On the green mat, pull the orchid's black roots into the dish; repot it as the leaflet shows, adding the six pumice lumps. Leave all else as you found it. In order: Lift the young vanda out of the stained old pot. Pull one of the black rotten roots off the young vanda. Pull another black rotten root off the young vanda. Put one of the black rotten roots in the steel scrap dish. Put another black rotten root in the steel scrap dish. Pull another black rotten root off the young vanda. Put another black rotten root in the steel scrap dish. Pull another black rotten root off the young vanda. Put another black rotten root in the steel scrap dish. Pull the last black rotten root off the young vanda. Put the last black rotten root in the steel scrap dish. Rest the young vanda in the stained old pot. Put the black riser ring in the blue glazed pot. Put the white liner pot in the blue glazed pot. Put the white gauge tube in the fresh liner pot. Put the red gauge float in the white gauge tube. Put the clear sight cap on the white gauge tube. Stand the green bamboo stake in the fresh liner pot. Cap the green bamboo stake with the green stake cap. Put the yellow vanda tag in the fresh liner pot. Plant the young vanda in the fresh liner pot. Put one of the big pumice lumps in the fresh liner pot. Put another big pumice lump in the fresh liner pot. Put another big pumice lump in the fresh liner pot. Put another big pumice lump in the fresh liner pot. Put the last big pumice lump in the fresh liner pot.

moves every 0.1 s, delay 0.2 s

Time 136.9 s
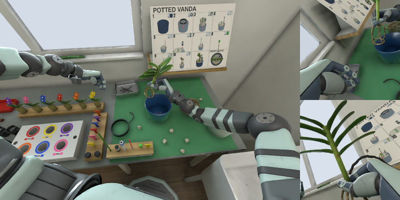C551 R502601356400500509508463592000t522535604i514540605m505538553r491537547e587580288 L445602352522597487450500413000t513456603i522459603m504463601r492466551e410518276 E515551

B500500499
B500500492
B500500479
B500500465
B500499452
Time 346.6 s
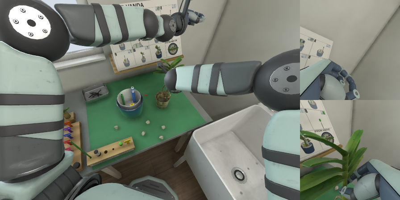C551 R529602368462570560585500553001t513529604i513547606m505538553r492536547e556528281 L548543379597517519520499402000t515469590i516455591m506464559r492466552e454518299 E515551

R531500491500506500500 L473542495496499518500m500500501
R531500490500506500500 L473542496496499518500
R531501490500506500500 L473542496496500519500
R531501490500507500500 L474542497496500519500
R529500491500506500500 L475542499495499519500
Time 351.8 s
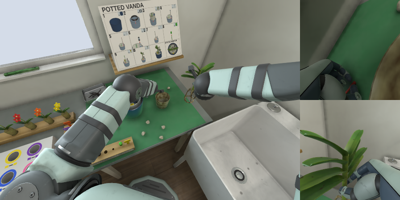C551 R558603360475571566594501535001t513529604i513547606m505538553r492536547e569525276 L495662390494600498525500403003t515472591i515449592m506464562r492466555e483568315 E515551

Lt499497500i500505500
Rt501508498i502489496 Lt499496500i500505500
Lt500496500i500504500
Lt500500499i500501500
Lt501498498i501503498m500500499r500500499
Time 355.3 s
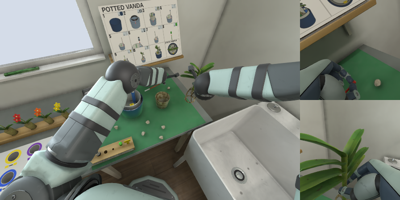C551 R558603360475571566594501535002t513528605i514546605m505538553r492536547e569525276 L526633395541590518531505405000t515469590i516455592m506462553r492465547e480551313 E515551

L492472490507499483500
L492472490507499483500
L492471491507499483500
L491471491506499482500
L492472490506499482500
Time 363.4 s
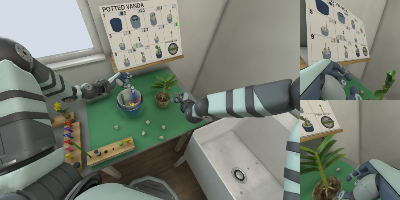C551 R533622352436559550566507575016t513519604i512558606m505537559r492534554e581538281 L480606362591542501494514401008t514475590i515446591m505464562r492467555e425536308 E515551

R501504496504483508500m500500502 L502517491501511512500
R501504497505483508500 L503518492501511512500
R501504497505484508500 L506520492500510512500
R501504497504484508500 L510520491500509510500
R501504496504484508500 L513519492500505506500
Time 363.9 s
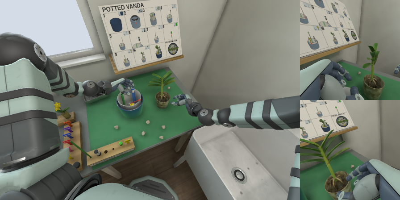C551 R533625350417546532539507592016t512519604i512559606m506536562r492534555e593549280 L480617358576562483470511405008t514475590i515446591m505464562r492467555e433536311 E515551

R501505496504484508500 L514516494
R500505497504484508500 L510508496
R500505497504485507500
R500504497504487506500
R500502497503490505500
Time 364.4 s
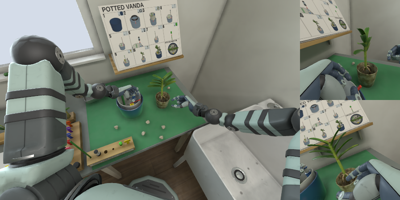C551 R533627348405531508509504599016t512519604i512559606m506536562r492534555e597563281 L486625355570568479464508407008t514475590i515446591m505464562r492467555e437538313 E515551

R500501498
R500500499500498501500
hold
hold
hold
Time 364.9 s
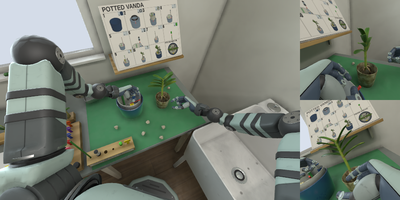C551 R533628347403526497497500600016t512519604i512559606m506536563r492534555e597569282 L486625355570568479464508407008t514475590i515446591m505464562r492467555e437538313 E515551

hold
L500500499
hold
R499499499
hold
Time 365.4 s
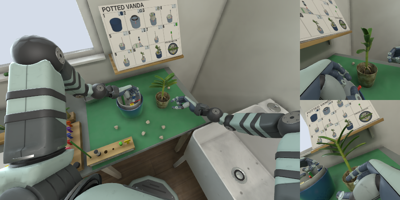C551 R533628347403526497497500600016t512519604i512559606m506536563r492534555e597569282 L486625355570568479464508407008t514475590i515446591m505464562r492467555e437539313 E515551

hold
hold
hold
hold
hold
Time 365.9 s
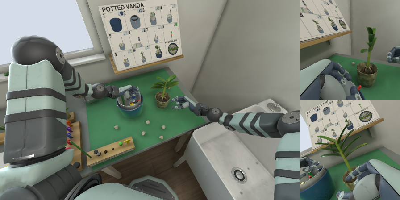C551 R533628347403526497497500600016t512519604i512559606m506536562r492534555e597569282 L486625355570568479464508407008t514475590i515446591m505464562r492467555e437539313 E515551

hold
hold
hold
hold
hold
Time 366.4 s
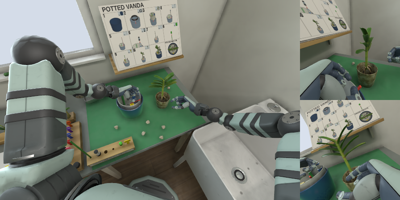C551 R533628347403526497497500600016t512519604i512559606m506536563r492534555e597569282 L486625355570568479464508407008t514475590i515446591m505464562r492467555e437539313 E515551

hold
hold
hold
hold
hold
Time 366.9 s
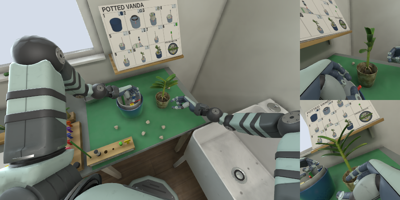C551 R533628347403526497497500600016t512519604i512559606m506536562r492534555e597569282 L486625355570568479464508407008t514475590i515446591m505464562r492467555e437539313 E515551

hold
hold
hold
hold
hold
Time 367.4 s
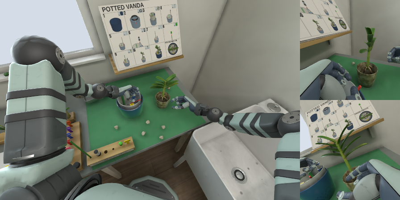C551 R533628347403526497497500600016t512519604i512559606m506536562r492534555e597569282 L486625355570568479464508407008t514475590i515446591m505464562r492467555e437539313 E515551

hold
hold
hold
hold
hold
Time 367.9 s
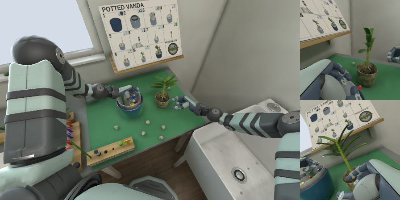C551 R533628347403526497497500600016t512519604i512559606m506536563r492534555e597569282 L486625355570568479464508407008t514475590i515446591m505464562r492467555e437539313 E515551

hold
hold
hold
hold
hold
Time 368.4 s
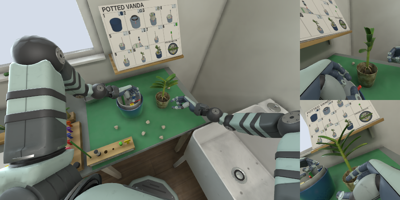C551 R533628347403526497497500600016t512519604i512559606m506536562r492534555e597569282 L486625355570568479464508407008t514475590i515446591m505464562r492467555e437539313 E515551

hold
hold
hold
hold
hold
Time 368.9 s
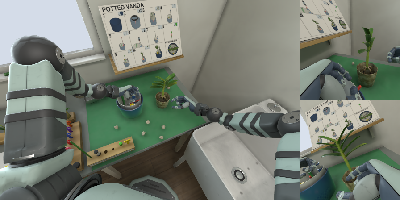C551 R533628347403526497497500600016t512519604i512559606m506536562r492534555e597569282 L486625355570568479464508407008t514475590i515446591m505464562r492467555e437539313 E515551

hold
hold
hold
hold
hold
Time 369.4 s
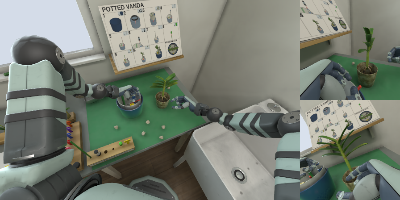C551 R533628347403526497497500600016t512519604i512559606m506536563r492534555e597569282 L486625355570568479464508407008t514475590i515446591m505464562r492467555e437539313 E515551

hold
hold
hold
hold
L503504497500502500500
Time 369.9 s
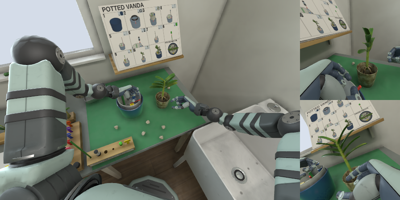C551 R533628347403526497497500600016t512519604i512559606m506536563r492534555e597569282 L486625355570568479464508407008t514475590i515446591m505464562r492467555e437539313 E515551

L506509495
L507510495
L507507496501501500500
L504503497
hold
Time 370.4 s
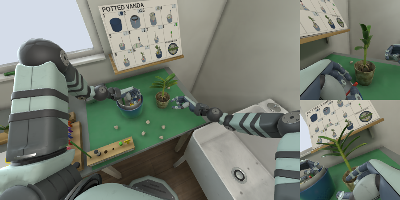C551 R533628347403526497497500600016t512519604i512559606m506536562r492534555e597569282 L488629353570568477462508408008t514475590i515446591m505464562r492467555e439542315 E515551

hold
Lt500497500i500503500
Lt500495500i500505500
hold
Li500505500
Li500505500
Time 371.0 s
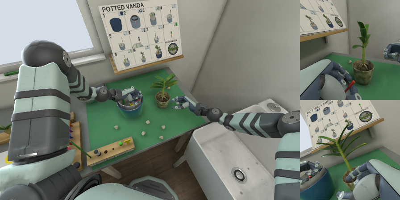C551 R533628347403526497497500600016t512519604i512559606m506536563r492534555e597569282 L489629353570568477462509408003t514472590i515449592m505464562r492467555e439542315 E515551

Lt500498500i500505500
Lt500498500i501505499
Lt500497500i500503499
Lt501499499
Lt501497498i501504498m500500498r500500498
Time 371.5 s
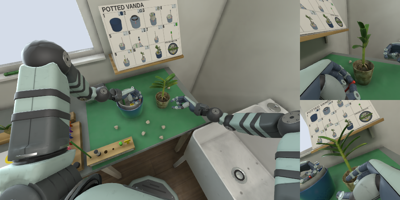C551 R533628347403526497497500600016t512519604i512559606m506536563r492534555e597569282 L489629353570568477462509408000t514470591i516454592m505464562r492467555e439542315 E515551

L501497499m500500497
L501494498t500496498i501505497r500500497
L501491498m500500497
L501490498i500504498r500500498e506493498
L501492498m500500497r500500498
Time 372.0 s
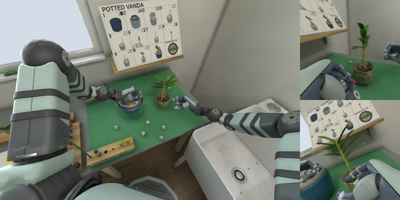C551 R533628347403526497497500600016t512519604i512559606m506536563r492534555e597569282 L489628353570568477462509408000t515469590i516456592m505464559r492467553e439540314 E515551

Lr500500498
hold
Lm500499498r500499498
hold
L500497499
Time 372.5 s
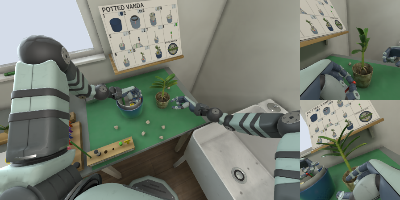C551 R533629347403526497497500600016t512519604i512559606m506536562r492534555e597569282 L489626353570568477462509408000t514469590i516456592m505463555r492466550e440539314 E515551

L501494498t501497499i501503499r500499499
L501493498
Lm500500501r500499500
Li500503498
hold
Lr500500501
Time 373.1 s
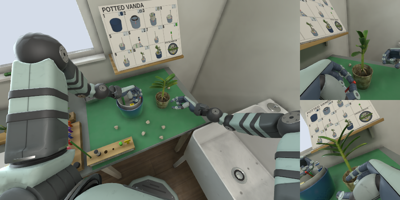C551 R533628347403526497497500600016t512519604i512559606m506536562r492534555e597569282 L490624353570568477462509408000t515469590i516455592m505463555r492465549e440537313 E515551

L498495499499499498500
L495486501497496494500
L492478503495494491500
L490474504494493488500
L489471504493493487500
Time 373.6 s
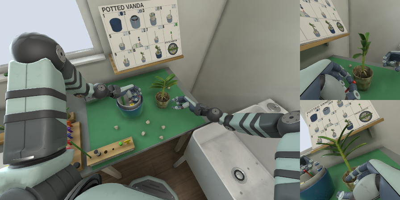C551 R533629347403526497497500600016t512519604i512559606m506536562r492534555e597569282 L488620353575563478466508406000t515469590i516455592m505463555r492465550e436536311 E515551

L489470504493493487500
L490470505493493486500m500500501
L490470506494492486500
L490470509494492487500
L491469511493493487500
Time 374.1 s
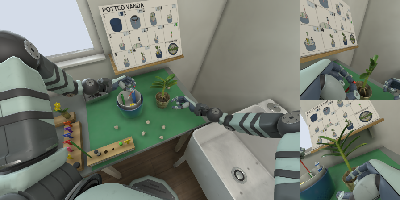C551 R533628347403526497497500600016t512519604i512559606m506536563r492534555e597569282 L483603357590539483480502402000t515469590i516455592m505463556r492465550e425533306 E515551

L492468513493493486500
L493470515493492487500
L496478517494493489500
L501491519496495491500
L502500516497496494500
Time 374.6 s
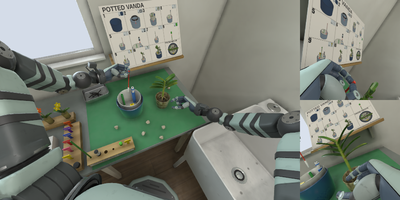C551 R533628347403526497497500600016t512519604i512559606m506536563r492534555e597569282 L479586365599514493494492400000t515469590i516455592m505463556r492465550e419532302 E515551

L501501508499498497500
hold
hold
hold
hold
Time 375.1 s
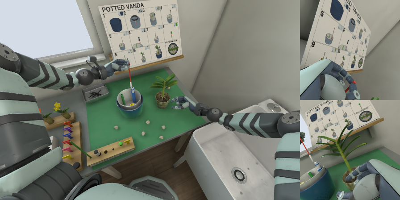C551 R533629347403526497497500600016t512519604i512559606m506536563r492534555e597569282 L479585371600506497498489401000t515469590i516455592m505463556r492465550e419535304 E515551

L501500499
L502500499
hold
hold
hold
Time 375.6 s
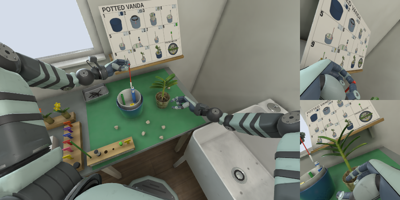C551 R533628347403526497497500600016t512519604i512559606m506536563r492534555e597569282 L479585371600506497498489401000t515469590i516455592m505463556r492465550e419535304 E515551

L502502501
L504504504
hold
hold
hold
hold
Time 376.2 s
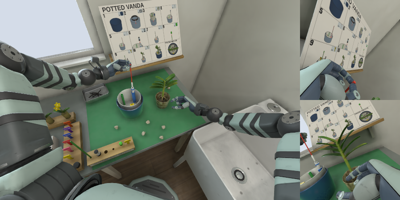C551 R533629347403526497497500600016t512519604i512559606m506536563r492534555e597569282 L480587372600506497498489401000t515469590i516455592m505463556r492465550e420536305 E515551

L500499499
hold
L501502499
L501504499
L501505499
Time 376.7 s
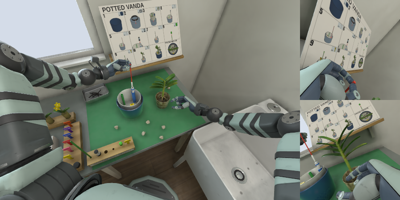C551 R533628347403526497497500600016t512519604i512559606m506536563r492534555e597569282 L480587373600506497498489401000t515469590i516455592m505463556r492465550e420536305 E515551

L500505499
L500503499
hold
hold
hold
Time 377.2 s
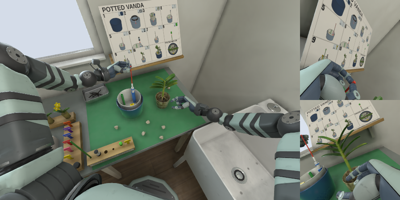C551 R533628347403526497497500600016t512519604i512559606m506536563r492534555e597569282 L480589373600506497498489401000t515469590i516455592m505463556r492465550e420538306 E515551

hold
L498506496502500498500
L496513494504500496500
L496522495503500497500
L498529496502500498500
L500533498e494534510
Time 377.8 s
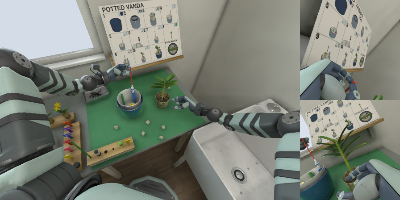C551 R533628347403526497497500600016t512519604i512559606m506536562r492534555e597569282 L479595372600502497497493400000t515469590i516455592m505463556r492465550e418545309 E515551

L501534499
L501534499
L501532498e496533505
L501525498
L500517499
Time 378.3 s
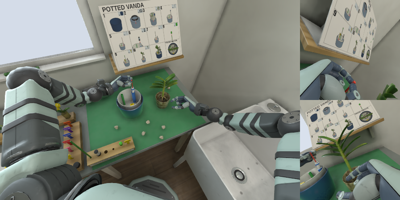C551 R533628347403526497497500600016t512519604i512559606m506536563r492534555e597569282 L479614371600501497497494400000t515469590i516455592m505463556r492465550e415562313 E515551

L500508499
hold
hold
hold
hold
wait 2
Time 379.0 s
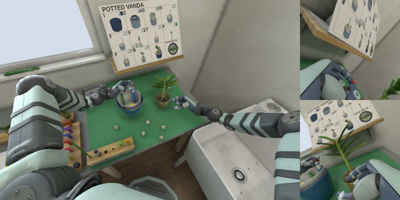C551 R533628347403526497497500600016t512519604i512559606m506536562r492534555e597569282 L479619371600501498498494400000t515469590i516455592m505463556r492465550e415567314 E515551

hold
R512496492501500496500 L500498499t500498499i500501499
R525492486501501491500 Lt500499500i500501500
R534489482500501488500 L501497498t500501500i500499500
R537488479500500486500
R533490481500500487500e505468485 Lt500502500i500499500
R524492486500500491500 L499498499i500499500
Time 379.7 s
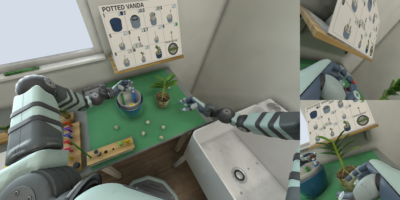C551 R546625340409542498498500600016t512519604i512559606m506536563r492534555e602555275 L479618371600502498498494400000t514470590i516454592m505463556r492465550e415566314 E515551

R513496493500500495500 L491490499t500505500i499495500
L482480499500501501500t500506500i499492499m500501503r500501503
R500499499 L478473495502503506500t500504500r500501504
L478470492504504511500t500501500m500501503r500501504
L483469490505505514500i500499500m500500503r500501503
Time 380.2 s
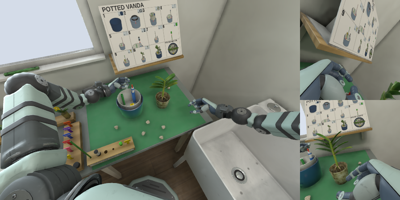C551 R553623337413550498498501600016t512519604i512559606m506536563r492534555e603548271 L472611371600505496496495400008t514476590i515447592m505464558r492465552e411559310 E515551

L488471490505506516500m500500503
L492475492505506514500m500500502
L493480494504504511500m500499501r500500501
L496489496502502506500m500499501
hold
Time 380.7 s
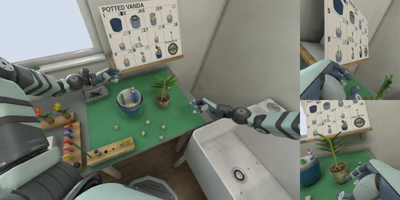C551 R553623337413550498498500600016t512519604i512559606m506536563r492534555e603548272 L465598367594531488487501401008t514475590i515446592m505464562r492466555e411539302 E515551

hold
hold
B499500503
L500499498 B497501512
B494501525
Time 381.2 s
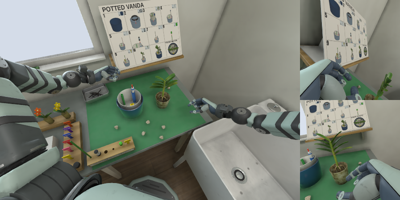C551 R553623337413550498498501600016t512519604i512559606m506536563r492534555e603548272 L465597367594532488486501401008t514475590i515446592m505463562r492466556e412538301 E515551

B490501537
B487501548
B485502558
B484502566
B482502571
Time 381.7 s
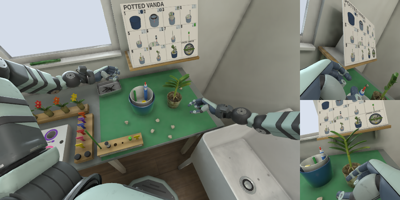C551 R553623336413550498498500600016t512519604i512559606m506536563r492534555e603548271 L464597366594532488487502401008t514475590i515446592m505463562r492466556e411538301 E515551

B481502574
B481502575
B481502573
B482502569
B484502563
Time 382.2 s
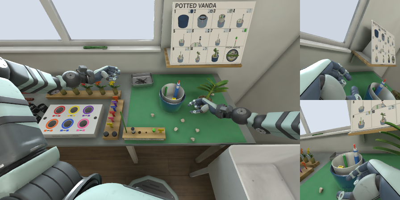C551 R553623337413550498498501600016t512519604i512559606m506536563r492534555e603548272 L465597367594532488487502401008t514475590i515446592m505463562r492466556e412538301 E515551

B486502555
B488502545
B491501534
B495500521
hold
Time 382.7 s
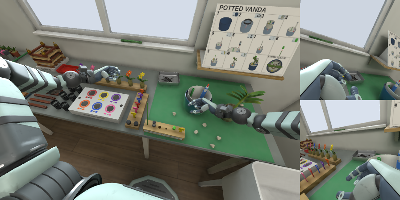C551 R553623337413550498498501600016t512519604i512559606m506536563r492534555e603548272 L465597367594532488487502401008t514475590i515446592m505463562r492466556e412538302 E515551

hold
hold
hold
hold
hold
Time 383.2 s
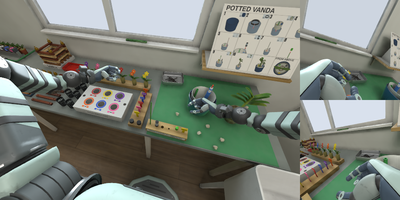C551 R553624337413550498498501600016t512519604i512559606m506536563r492534555e603548271 L465597367594532488487501401008t514475590i515446592m505463562r492466556e411538301 E515551

Rt500497501i501505501m499500504
Rt500488501i502514501m499502517
Rt500478500i504523500m498520535
Rt500474498i503524498m499547538
Ri505518497m501547525
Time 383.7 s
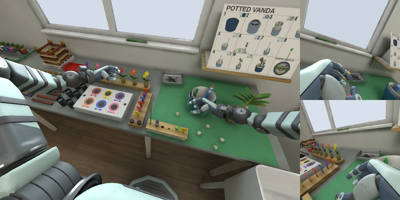C551 R553623337413550498498501600033t512509606i514572607m504538580r492534555e603548272 L465597367594532488487502401008t514475590i515446592m505463562r492466556e412538301 E515551

Ri504509498m502537509
Rm502517500
hold
hold
R492501498501499495500t500506501i500498501m500498500
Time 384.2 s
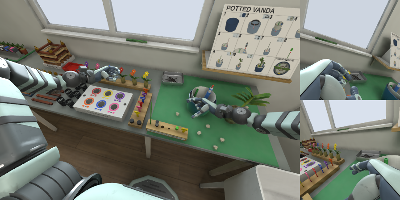C551 R553623337413550498498501600080t512490603i519589604m506589605r492534555e603548272 L465597367594532488487502401008t514475590i515446592m505463562r492466556e412538301 E515551

R483502496502497490500t500510501i500495501m500494500
R477502494502496486500t500512501i500491501m500490500
R475502494502496484500t500512500i501490500m500489500
R474502494502496483500t500511500i501490500m500489500
R474503494503496483500t500511500i500490500m500489500
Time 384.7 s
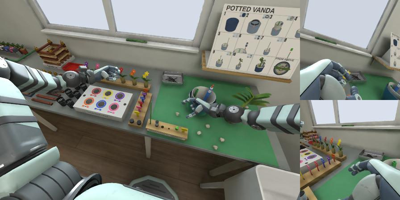C551 R544625335425566495493499600065t512502605i520580605m506580605r492534555e593540275 L465597367594532488487502401008t514475590i515446592m505463562r492466556e412538301 E515551

R474503494503496484500i500489500m500489500
R473503494502496484500t500507500i500488500m500489500
R474503493502496483500t501509499i500498500m500498500
R474503493503496483500t502527493i499491499m499491497r500500498
R473503494503496483500t500499500i500498500m500498500r500501500
